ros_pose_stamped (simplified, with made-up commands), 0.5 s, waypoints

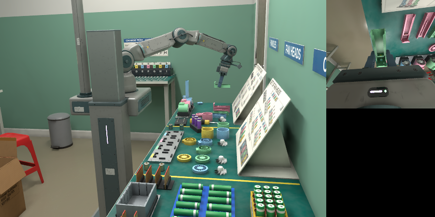R 488 -500 930, -1 27 -96, -100 0 1, 30. Base. Camera -1517 -550 1285, 95 20 -24, 20 -98 -4
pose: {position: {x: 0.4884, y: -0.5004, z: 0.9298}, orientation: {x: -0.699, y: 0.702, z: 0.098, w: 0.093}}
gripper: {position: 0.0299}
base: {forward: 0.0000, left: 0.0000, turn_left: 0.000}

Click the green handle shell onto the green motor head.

pose: {position: {x: 0.4858, y: -0.5007, z: 0.9313}, orientation: {x: -0.699, y: 0.703, z: 0.096, w: 0.094}}
gripper: {position: 0.0003}
base: {forward: -0.1149, left: 0.0000, turn_left: 0.000}
